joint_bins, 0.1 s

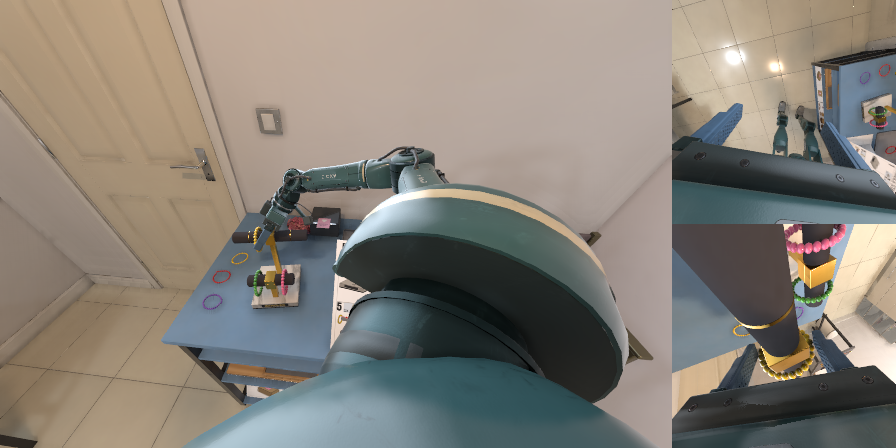R joints 62 72 -79 82 -62 51 144, 513 -381 182, 35 51 -79, -54 80 27, 77. L joints 110 32 -80 68 99 -115 40, 527 218 500, 0 0 -100, 0 -100 0, 110. Torso joints 487. Base. Head -59 40. Camera 73 -73 645, 39 -66 -64, -86 -51 0

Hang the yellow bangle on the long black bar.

128 128 128 128 128 128 128 203 128 128 128 128 128 128 128 255 128 128 128 128 128 128
